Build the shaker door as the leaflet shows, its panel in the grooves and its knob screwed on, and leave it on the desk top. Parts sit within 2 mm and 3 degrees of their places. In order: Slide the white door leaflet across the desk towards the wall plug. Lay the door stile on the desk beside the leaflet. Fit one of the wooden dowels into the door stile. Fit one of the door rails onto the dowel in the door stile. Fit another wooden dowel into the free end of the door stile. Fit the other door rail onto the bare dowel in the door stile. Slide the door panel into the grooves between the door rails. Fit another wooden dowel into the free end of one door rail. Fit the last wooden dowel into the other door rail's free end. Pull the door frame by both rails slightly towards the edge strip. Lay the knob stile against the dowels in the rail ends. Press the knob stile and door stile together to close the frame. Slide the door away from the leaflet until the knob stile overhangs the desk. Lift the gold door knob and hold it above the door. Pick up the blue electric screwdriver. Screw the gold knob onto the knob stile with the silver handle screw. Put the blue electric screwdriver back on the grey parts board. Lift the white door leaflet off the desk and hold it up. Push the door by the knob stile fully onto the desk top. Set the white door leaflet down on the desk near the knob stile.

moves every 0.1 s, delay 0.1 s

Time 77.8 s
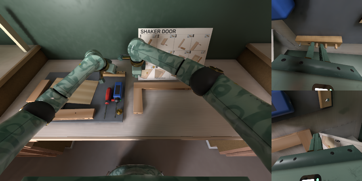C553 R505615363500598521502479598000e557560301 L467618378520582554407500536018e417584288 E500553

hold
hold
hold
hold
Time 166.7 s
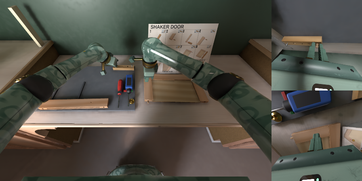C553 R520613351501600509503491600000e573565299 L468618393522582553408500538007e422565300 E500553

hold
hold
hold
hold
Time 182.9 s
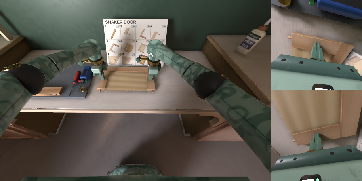C553 R528624364500600500504500600000e562564300 L451624367500600500504500600000e420557303 E500553

R500506496 L500506495
R499506493 L500507492
R499506490 L500507488499499500500
R499506489 L499507487
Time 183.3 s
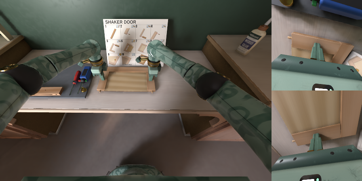C553 R528624363500600501504499600000e564565300 L450624366500600501504499600000e418557303 E500553

R499506490499499500500 L500507487
R499506491 L499507488e489499496
L500507491
R500506496
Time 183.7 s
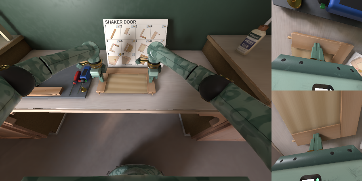C553 R528624359501600501503499600000e567567299 L450624362500600501503499600000e413556301 E500553

hold
hold
R500494498 L500491497499500500500
R499482498 L498477498499498500540
R499471500 L494467498499493499540
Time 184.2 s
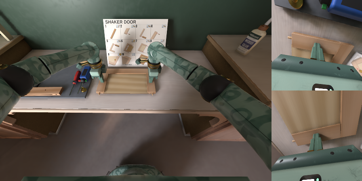C553 R528624358501600500503500600000e568567299 L450623361500600500503500600000e412555300 E500553

R500471500 L489469494498486498540
R501482500 L483476491496479497530
L479482489495473497500
L477486488495470497500
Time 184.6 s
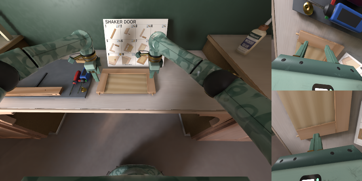C553 R528614359500600500503500600000e570562300 L445611359503600497480504598064e404547298 E500553

L476487487495469497500
L475488487494468496500
L475490487494468496500
L475492487494468497500
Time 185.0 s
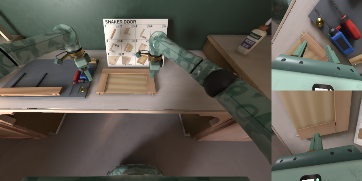C553 R528614359500600500503500600000e570562300 L436606354509599493444511582064e397545294 E500553

L476493487494468498500
L476494487493468498500
L476495487493468498500e483491485
L475495488493469498500
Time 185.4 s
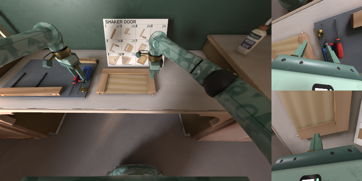C553 R528614359500600500503500600000e570562300 L426603350517598490414519547064e389542288 E500553

L475496488493469498500
L475498488492468498500
L475499488492468498500
L475500488492469498500
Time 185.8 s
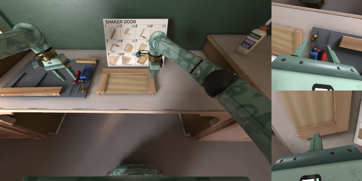C553 R528614359500600500503500600000e570562300 L415601345524596489403524501064e382539282 E500553

L475501488492469498500
L475502488491469498500
L475503488491469498500
L475504488491469499500
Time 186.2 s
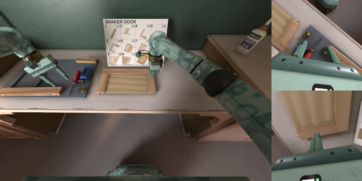C553 R528614359500600500503500600000e570562300 L405602341531594490414524456064e376539275 E500553

L474505488491469499500
L474506488491469498500
L474509488491469498500
L474511489491469498500
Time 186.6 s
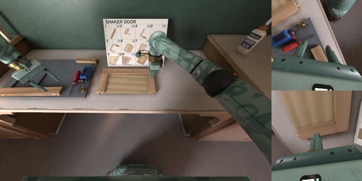C553 R528614359500600500503500600000e570562300 L394604336537593493443517420064e372540268 E500553

L474511489490469498500
L474512488490469498500e495499489
L476512489491471498500
L485507493495482499500
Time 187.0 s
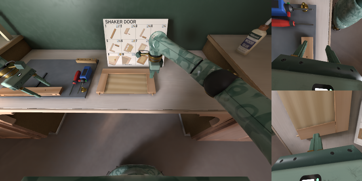C553 R528614359500600500503500600000e570562300 L383609332541591498484505401064e369540263 E500553

L494503497498493500500
hold
hold
hold
